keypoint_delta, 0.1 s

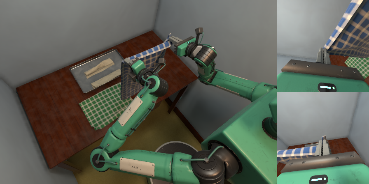R 224 608 656, -54 31 78, 82 0 57, 3. L 5 612 498, -54 31 78, 38 92 -10, 2. Base. Camera 1996, 8 87 49, 100 -9 0

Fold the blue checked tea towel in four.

R521500511503500504496500499 L521500512498496500501505499 B500500500
